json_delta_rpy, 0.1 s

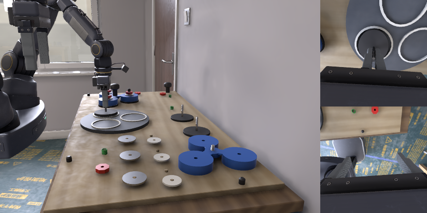R 294 -422 296, 0 0 -100, 0 -100 0, 110. L 427 18 74, 0 0 -100, -6 -100 0, 6. Base. Camera 448 -1061 358, 18 95 -27, 98 -19 0

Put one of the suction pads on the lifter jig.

{"left": {"position": {"x": 0.1, "y": 0.1, "z": -2.0}, "grip": 0.00}}
